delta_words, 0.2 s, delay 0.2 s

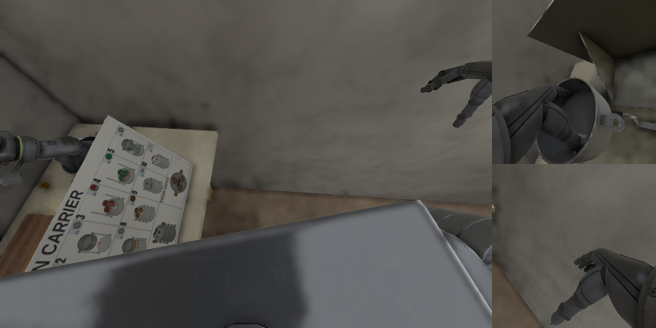R 411 281 284, 0 100 0, -17 0 98, 81, tips 13 -11 103, 18 89 104, 3 90 105, -11 90 102, -24 88 86. L -470 481 251, 0 100 0, -74 0 -67, 81, tips 1 1 104, 18 -104 97, 3 -106 102, -8 -33 55, -18 -33 50. Base. Camera 616, 0 89 46, 100 0 0

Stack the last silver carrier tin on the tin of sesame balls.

R right 1 up 1 near 2 L up 2 near 1 tipaway 0t500526488i504489491m498487492r500500500l500500500 B450515511
